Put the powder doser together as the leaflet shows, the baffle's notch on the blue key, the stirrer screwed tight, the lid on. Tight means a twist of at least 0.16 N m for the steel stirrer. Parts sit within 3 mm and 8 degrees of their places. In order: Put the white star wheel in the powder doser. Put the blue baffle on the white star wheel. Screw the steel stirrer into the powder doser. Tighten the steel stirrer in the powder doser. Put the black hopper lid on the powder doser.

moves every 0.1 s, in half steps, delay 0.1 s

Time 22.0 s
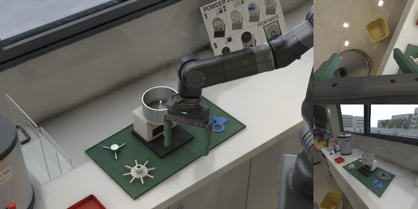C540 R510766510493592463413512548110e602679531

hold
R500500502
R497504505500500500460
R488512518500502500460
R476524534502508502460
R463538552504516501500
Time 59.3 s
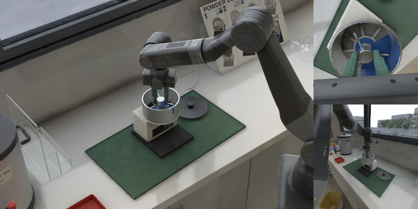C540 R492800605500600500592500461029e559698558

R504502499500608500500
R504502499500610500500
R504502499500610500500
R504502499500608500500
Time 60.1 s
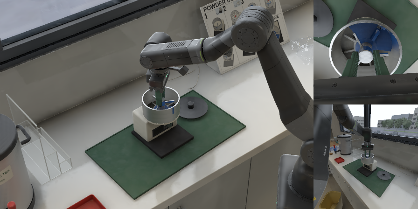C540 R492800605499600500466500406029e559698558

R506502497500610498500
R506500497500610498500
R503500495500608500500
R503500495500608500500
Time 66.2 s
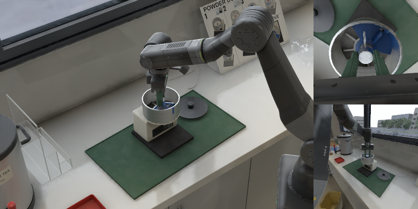C540 R492800605500600500477500403029e559698558

R504498497500602500500
R504498497500602500500
R504498497500602500500
R504498497500602500500
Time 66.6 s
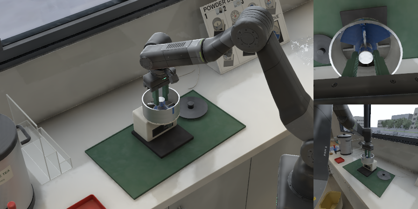C540 R492800605500600500411500454029e559698558

R504498497500604500500
R504498497500604500500
R504498497500602500500
R504498497500602500500
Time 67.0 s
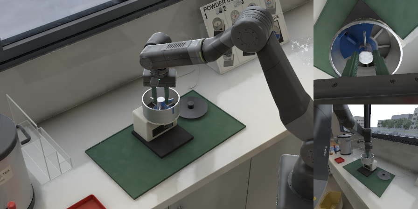C540 R492800605500600500404500529029e559698558

R504498497500602500500
R504498497500602500500
R502498498500602500500
R502498498500602500500
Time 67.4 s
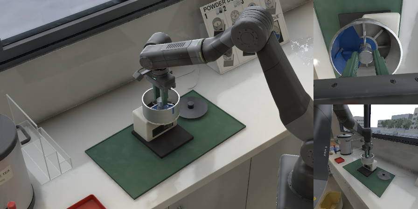C540 R492800605500600500443500582029e559698558

R502498498500602500500
R502498498500594500510
R502498498500558500508
R502498498500520500500
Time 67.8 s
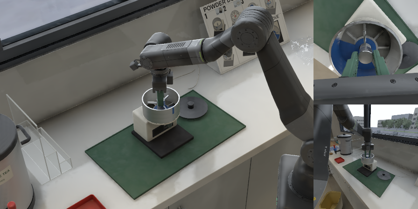C540 R492800605500600500510500599029e559698558

R502498498500504500500
hold
hold
R502500500500492500500
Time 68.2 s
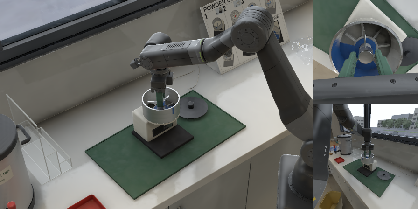C540 R492800605500600500514500599037e559698558

R502500500500456500500
R502498498500420500500
R504498497500404500500
R504498497500400500500
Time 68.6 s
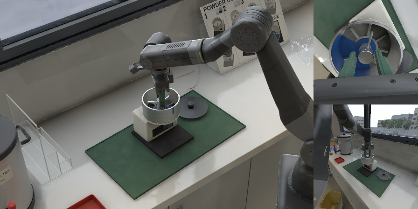C540 R492800605500600500465500594037e559698558

R502498500500398500500
R502498498500398500500
R502498498500400500500
R502498498500400500500
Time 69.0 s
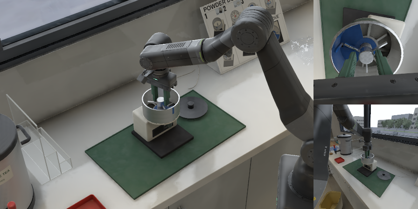C540 R493800605501600500414500551037e559698558

R502498500500398500500
R502498500498398500500
R502498500498400500500
R502500498500400500500
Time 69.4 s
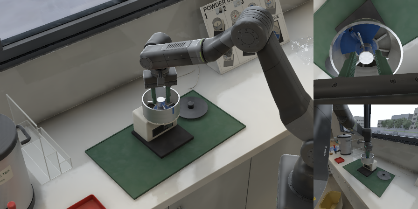C540 R493800605500600500403500477037e559698558

R502500498500400500500
R502498498500400500500
R502498500500398500500
R502498498500398500500
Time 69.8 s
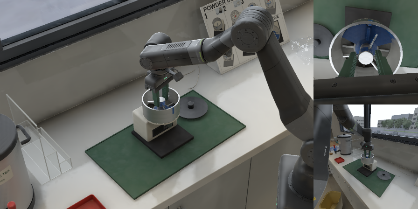C540 R493800605500600500445500417037e559698558

R502498498500400500500
R502498498500400500500
R502498500500398500500
R502498500500398500500
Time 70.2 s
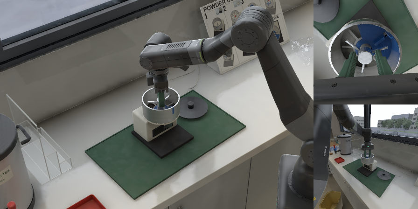C540 R493800605501600500518500402037e559698558

R502498498500400500500
R502500498500400500500
R502500498500400502500
R502498500500406502500
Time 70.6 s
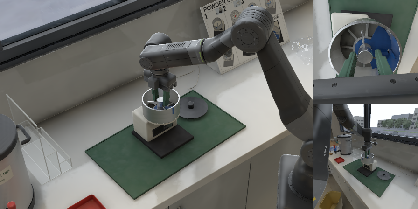C540 R492800605500600500581500442037e559698558

R502496500500442500500
R502498500500480500500
hold
R502498498500500500463
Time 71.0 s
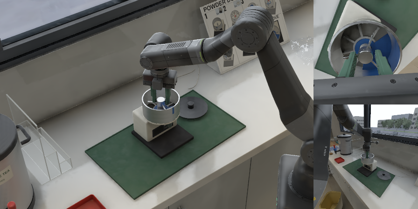C540 R493800605500600500597500474037e559698558

hold
hold
hold
hold
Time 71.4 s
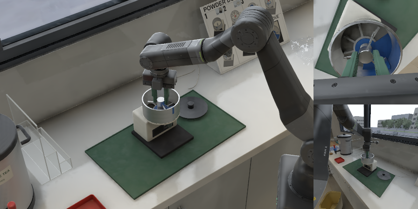C540 R492800605500600500597500474029e559698558

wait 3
R504500497500542500500
R504500497500584500500
R504500497500600500500
R504500497500602500500
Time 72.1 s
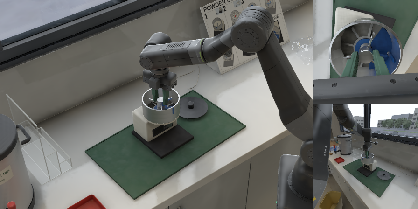C540 R492800605500600500573500431029e559698558

R504500497500604500500
R504500497500602500500
R504500497500602500500
R504500497500602500500
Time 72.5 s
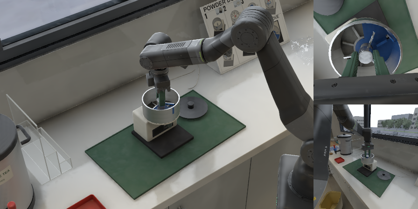C540 R492800605500600500505500400029e559698558

R504500497500602500500
R504500497500602500500
R504500497500602500500
R504500497500602500500
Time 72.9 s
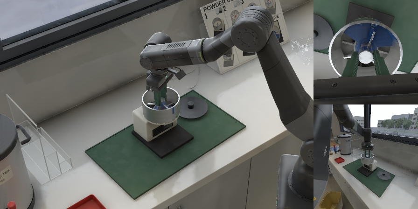C540 R492800605500600500435500424029e559698558

R504500497500604500500
R503500495500604500500
R503500495500602500500
R503500495500602500500
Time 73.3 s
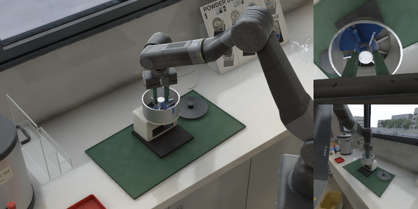C540 R492800606500600500400500491029e559698558

R503500495498602500500
R503500495498602500500
R503500495500602500500
R503500495500602500500
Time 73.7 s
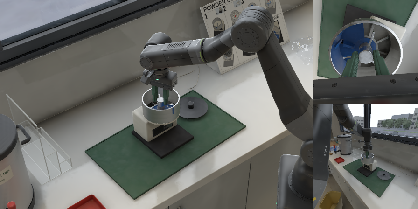C540 R492800606500600500416500555029e559698558

R503500495500602500500
R501500496500602500500
R502500498500602500500
R502500498500596500510
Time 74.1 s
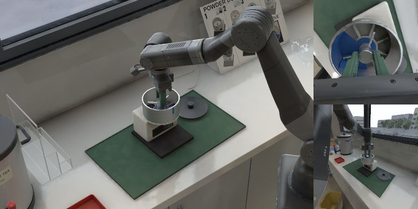C540 R493800605500600500487500599029e559698558

R502500498500560500508
hold
R502498498500502500500
R502498498500492500500
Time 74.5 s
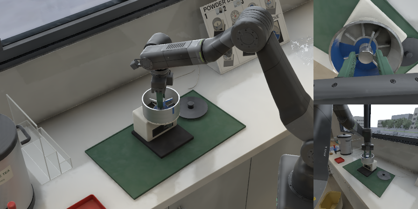C540 R493801605500600500514500599038e559698558

R502498498500458500500
R502498498500420500500
R502498500500402500500
R502498500500400500500
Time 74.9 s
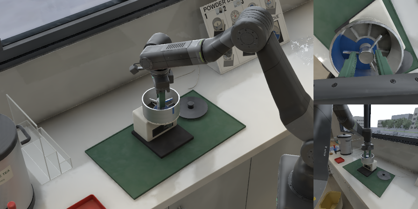C540 R493801605501600500464500593037e559698558

R502498500500400500500
R502498498500400500500
R502498498500400500500
R502498498498400500500
